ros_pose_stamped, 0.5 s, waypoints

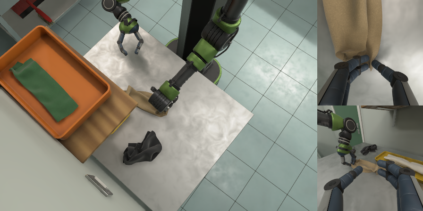R 364 -83 988, 67 69 -26, 72 -69 0, 33, tips 0 -26 145, 12 24 146, -12 24 146. L 411 180 838, 4 1 -100, -99 -16 -4, 5, tips 0 12 145, 12 -11 147, -12 -10 147. Base. Camera 729 413 2141, -21 -19 -96, -66 75 0
right_pose: {position: {x: 0.3637, y: -0.0834, z: 0.9881}, orientation: {x: -0.730, y: -0.311, z: -0.561, w: 0.237}}
right_gripper: {position: 0.0327}
right_thumb: {thumb_x: 0.0000, thumb_y: -0.0257, thumb_z: 0.1452}
right_index: {index_x: 0.0115, index_y: 0.0243, index_z: 0.1463}
right_middle: {middle_x: -0.0115, middle_y: 0.0241, middle_z: 0.1465}
left_pose: {position: {x: 0.4108, y: 0.1795, z: 0.8379}, orientation: {x: -0.761, y: 0.648, z: -0.012, w: 0.015}}
left_gripper: {position: 0.0050}
left_thumb: {thumb_x: 0.0000, thumb_y: 0.0119, thumb_z: 0.1454}
left_index: {index_x: 0.0115, index_y: -0.0106, index_z: 0.1469}
left_middle: {middle_x: -0.0115, middle_y: -0.0098, middle_z: 0.1472}
base: {forward: 0.0000, left: 0.0000, turn_left: 0.000}

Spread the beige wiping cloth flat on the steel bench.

right_pose: {position: {x: 0.3636, y: -0.0833, z: 0.9881}, orientation: {x: -0.730, y: -0.310, z: -0.561, w: 0.237}}
right_gripper: {position: 0.0322}
right_thumb: {thumb_x: 0.0000, thumb_y: -0.0254, thumb_z: 0.1452}
right_index: {index_x: 0.0115, index_y: 0.0239, index_z: 0.1462}
right_middle: {middle_x: -0.0115, middle_y: 0.0238, middle_z: 0.1464}
left_pose: {position: {x: 0.4092, y: 0.1798, z: 0.8372}, orientation: {x: -0.761, y: 0.648, z: -0.012, w: 0.014}}
left_gripper: {position: 0.0000}
left_thumb: {thumb_x: 0.0000, thumb_y: -0.0023, thumb_z: 0.1415}
left_index: {index_x: 0.0115, index_y: 0.0029, index_z: 0.1439}
left_middle: {middle_x: -0.0115, middle_y: 0.0045, middle_z: 0.1438}
base: {forward: -0.0001, left: 0.0000, turn_left: 0.000}
